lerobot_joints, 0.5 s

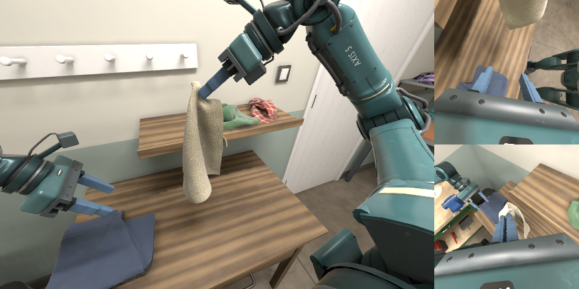R joints 93 63 -45 120 -76 83 17, 410 -182 1325, 51 54 -67, 72 -69 -1, 3. L joints 78 44 -70 107 104 -74 -33, 437 69 1106, -3 -57 -82, -100 5 0, 58. Torso joints 473. Base. Head -29 34. Camera 107 -42 1420, 72 -40 -56, -48 -88 0
{"right_j1.pos": 92.8, "right_j2.pos": 63.0, "right_j3.pos": -45.4, "right_j4.pos": 119.8, "right_j5.pos": -76.1, "right_j6.pos": 83.3, "right_j7.pos": 17.0, "right_grip.pos": 3, "left_j1.pos": 77.9, "left_j2.pos": 44.2, "left_j3.pos": -69.5, "left_j4.pos": 106.6, "left_j5.pos": 104.0, "left_j6.pos": -74.2, "left_j7.pos": -33.2, "left_grip.pos": 53, "t1.pos": 473.3, "forward.pos": 0.0, "left.pos": 0.0, "turn_left.pos": 0.0, "pan.pos": -28.7, "tilt.pos": 34.3}

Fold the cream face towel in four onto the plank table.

{"right_j1.pos": 92.7, "right_j2.pos": 64.5, "right_j3.pos": -45.1, "right_j4.pos": 120.4, "right_j5.pos": -75.8, "right_j6.pos": 83.7, "right_j7.pos": 17.2, "right_grip.pos": 1, "left_j1.pos": 78.0, "left_j2.pos": 44.2, "left_j3.pos": -69.5, "left_j4.pos": 106.7, "left_j5.pos": 104.0, "left_j6.pos": -74.2, "left_j7.pos": -33.1, "left_grip.pos": 53, "t1.pos": 473.3, "forward.pos": 0.0, "left.pos": 0.0, "turn_left.pos": 0.0, "pan.pos": -28.6, "tilt.pos": 34.3}
